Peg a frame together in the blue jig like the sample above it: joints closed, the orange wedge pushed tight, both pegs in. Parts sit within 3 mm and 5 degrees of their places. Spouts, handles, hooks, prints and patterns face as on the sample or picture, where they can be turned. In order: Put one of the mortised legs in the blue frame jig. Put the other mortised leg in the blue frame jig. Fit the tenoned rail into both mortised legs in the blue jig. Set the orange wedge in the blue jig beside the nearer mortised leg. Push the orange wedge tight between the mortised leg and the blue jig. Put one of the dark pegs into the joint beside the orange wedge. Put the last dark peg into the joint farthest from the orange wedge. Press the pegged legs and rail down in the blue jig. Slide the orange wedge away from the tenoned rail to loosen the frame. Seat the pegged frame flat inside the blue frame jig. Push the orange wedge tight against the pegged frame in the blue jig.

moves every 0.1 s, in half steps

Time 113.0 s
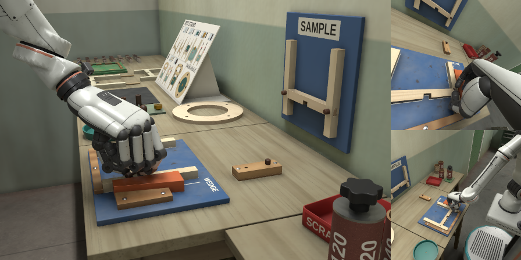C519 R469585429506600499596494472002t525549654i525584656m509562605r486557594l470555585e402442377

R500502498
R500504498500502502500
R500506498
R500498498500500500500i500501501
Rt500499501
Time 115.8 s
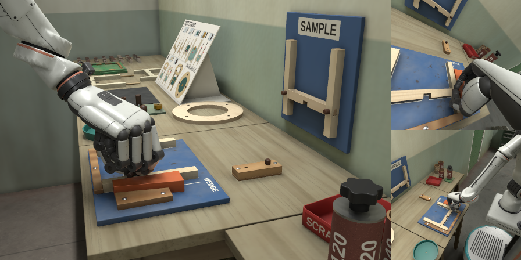C519 R469585429506600498596494472000t525555654i526576656m509562597r486559586l470557578e402442377

R499500504500504500500
R496500509500506500500
R495498513500508500500
R496498511500510500500
R498498510500512500500
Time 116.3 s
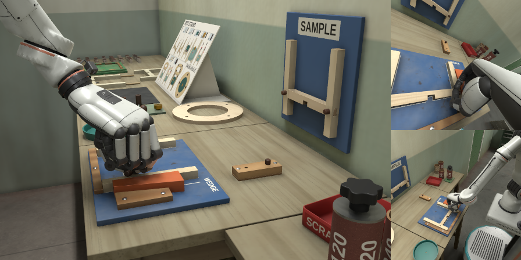C519 R468585431506600498594494467000t525555654i526576656m509562597r486559586l470557578e403443380

R501498508500514500500t500502499m500500499r500500499
R499500506500514500500m500500498r500500498l500500499
R499500504500514500500t500503498i501497499m500501497r499501497l500501498
R499498504500514500500m500501497r499501497l500501497
R499498506500516500500m500501497
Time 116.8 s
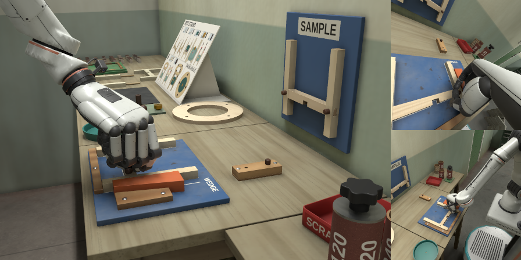C519 R468585433506600497589493455000t525555654i527575656m509563594r486559584l469558576e404445385

R497500506502514500500r500501498
R497500506500514500500
R499498504500514500500
R499500506500514500500t500503499i500498499
R499500506500516500500
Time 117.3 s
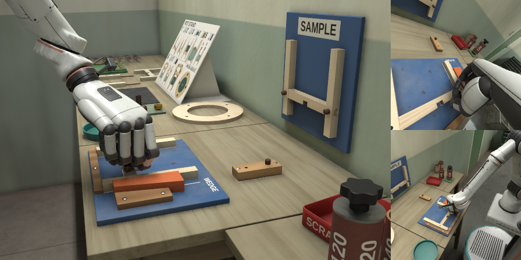C519 R467585435505600497582494443000t525555654i527575656m509563592r486560582l469558575e405447389

R499500506500516500500
R499498506500514500500i500497499
R497500504500514502500
R499500504500514502500
R499498506500514500500
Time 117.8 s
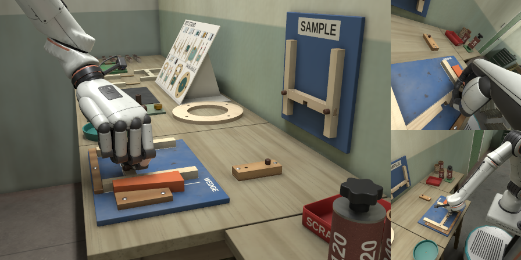C519 R467585437504600496572494431000t525555654i526575656m509563592r486560582l469558575e407450393

R499498506500514500500
R499498506500514500500
R499500504500514500500
R499500504502514500500
R497498504502516500500
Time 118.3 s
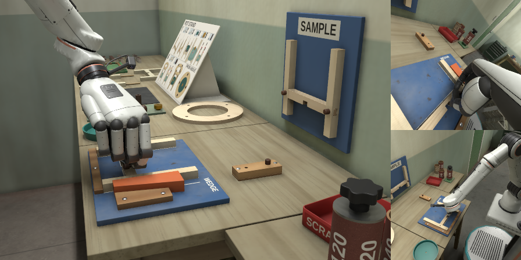C519 R467585439504600495563494422000t524555654i526575656m509563592r486560582l469558575e409452396

R497498506500516500500
R499500506500514500500
R499500506500514500500
R499498504500514500500
R497498504500514500500
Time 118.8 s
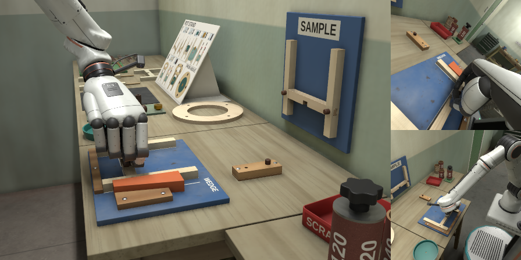C519 R466585441503600495550494414000t524555654i526575656m509563592r486560582l469558575e411455400

R499498506500514500500
R499498506500514500500
R499500504500514500500
R497500504500514500500
hold
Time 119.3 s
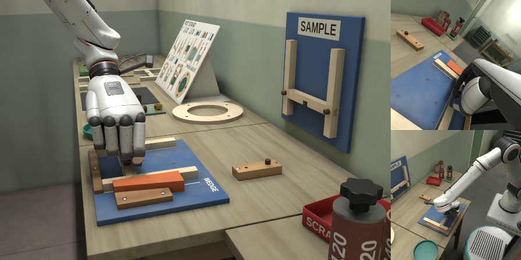C519 R466585443503600494538493408000t524555654i526575656m509563592r486560582l469558575e413458403

hold
R500498498502500500500i501498499
Rt500502499i500499499m500499501r500500501l501500501
Rt500501499
R500498498t500501500i500499500m500500501l500500501
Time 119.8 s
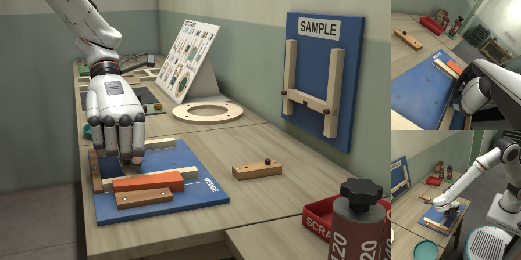C519 R466585443502600495537494407000t524555654i526575656m510563592r486560583l469558575e413458403

R502498498t500499500i500501500m500501499r500500499l500500499
Rt500498500
Rt500497500i500502500
Rt500493500i499508500m500500503r500498503l500499502
Rt500490500i498512500r500496505l500500504
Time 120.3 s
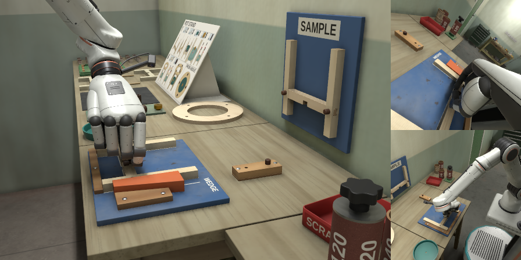C519 R466585443502600495537494407000t524553654i526577656m510563592r486560582l469558575e413458403

Rt500493500m500497507r500498509l501499505
Rt500497500m499499506l501500504
Ri500501500m499500508r500501505
Rm499501506l500500502
R498498498m500500503r500500502l500500502
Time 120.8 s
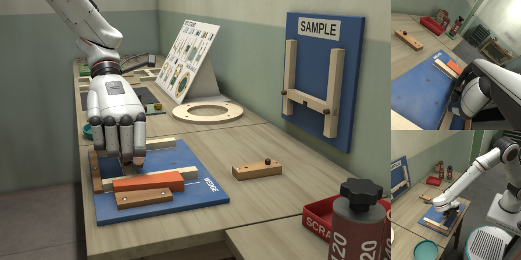C519 R466585443502600495537494407010t524544654i525589657m509562603r486557593l469557581e413458403

R494494497503500492500m500500502
R492492497509500483500l501499502
R487494494515500476500
R485496491518498471500
R485498491518498467500l500499501
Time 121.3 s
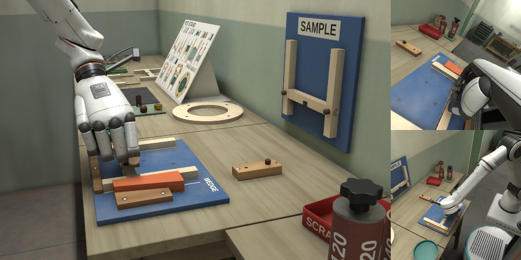C519 R465585443516599502536496407009t524545654i525589657m509562605r486557594l470556584e408453399

R485500493518498467500
R487500494516500470500
R489500494515500476500
R493500495508500487500
hold
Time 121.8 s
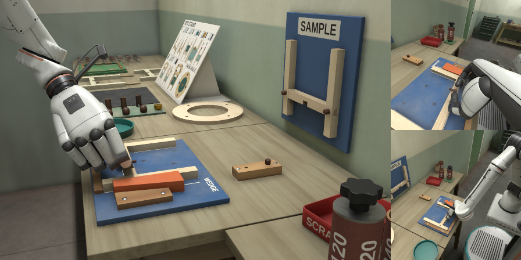C519 R463585442541590517537500407009t524545654i525589657m509562605r486557594l469555584e401451396

R500498498500500500500
hold
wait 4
R502506500500502500500
R502510502500504500500
R502508500
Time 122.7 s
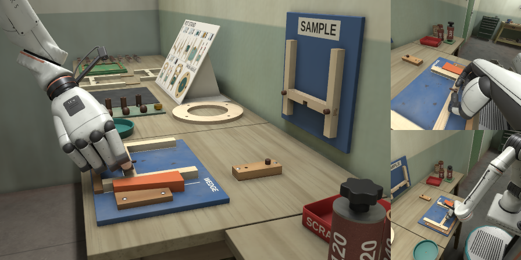C519 R463585442542589516536500407009t524545654i525589657m509562605r486557594l469555584e402452398

hold
R500502498
hold
Rt500501501i500499501
Rt500504501i500496501
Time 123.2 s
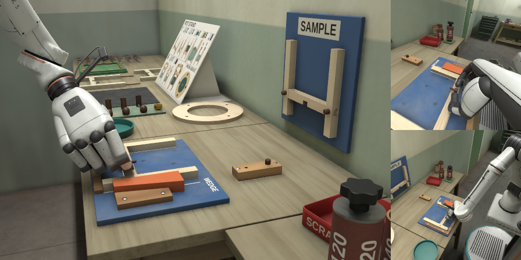C519 R464586443542589516535500406009t524545654i525589656m509562605r486557594l469555584e402452398

R500500498i500495500
Rt499504500i500495500
Ri501495500
Rt500503500i501495500
Ri501495500
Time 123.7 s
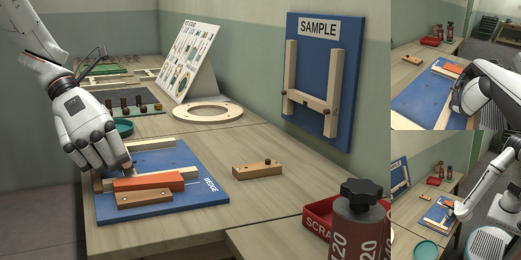C519 R464586443542589516535500406000t525550654i526581657m509562605r486557594l469555584e402452398

Rt500503500i500495500
Rt500499500i500499499
Rt500501499i500498498m500500498r500501497l501501498
Rm500500495r500500496l501501496
Rt500503499i500497499r500500496
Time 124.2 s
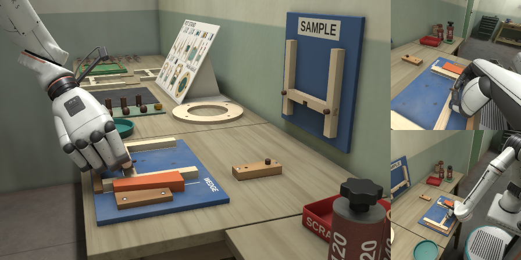C519 R464586443542589516535500406000t525551654i526579656m509562604r486557592l470556583e402452398

Ri500498500m500500495r500500496l500500496
Rm500500496r500501496l500501497
Rt499502500
hold
Rr499501499
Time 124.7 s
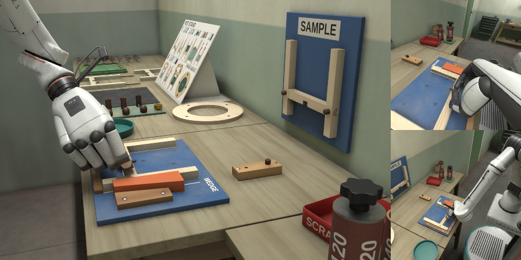C519 R464586443542589516535500406000t525552654i526579657m509562597r486558586l470557578e402452398

Rt500502499m500501499
Rl500500499
Rr500501499
hold
hold
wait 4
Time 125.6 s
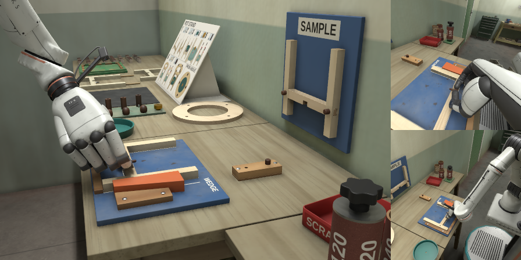C519 R464586443542589516535500406000t525552654i526579657m509563596r486559585l469557577e402452398

hold
hold
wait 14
R500496498
R500494498
R500490498
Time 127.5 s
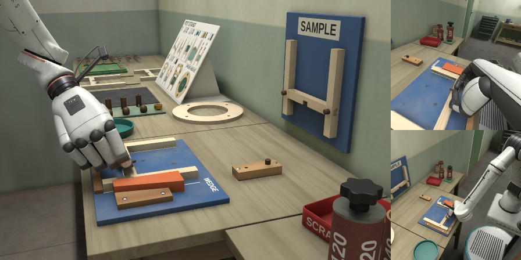C519 R464585443542589516535500406000t525552654i526578657m509563596r486559585l469557577e402451397

R500488498
R500490498
hold
hold
R500482500
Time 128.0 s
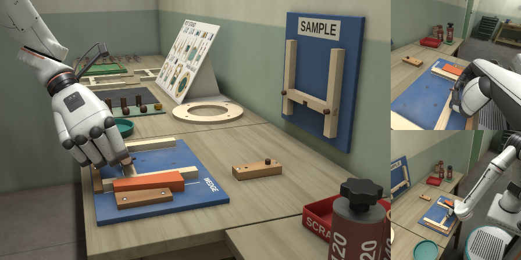C519 R464584442542589516535500406000t525552654i526578657m509563596r486559585l469557577e402451396

R500466498498498502500
R503462492494488513500
R510470488487476526500
R515480484481466537500
R515492484476460540500
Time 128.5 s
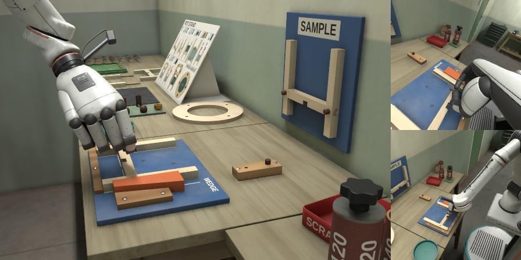C519 R464576440523596513550500414000t525552654i526578657m509563596r486559585l469557577e402446387

R517496487470458541500
R514498488466458539500
R514498490463456536500i501497499
R512500488459456533500
R510502490458458529500
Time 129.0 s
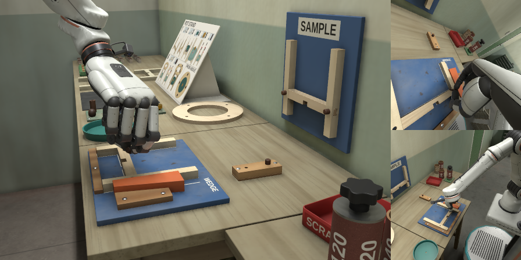C519 R467576436487598483580500440000t524552654i527578657m509563596r486559585l469557577e408449390

R508502491454456526500
R506504491453456522500
R504504491452458518500
R502504490451458513500
R502506490450456509500
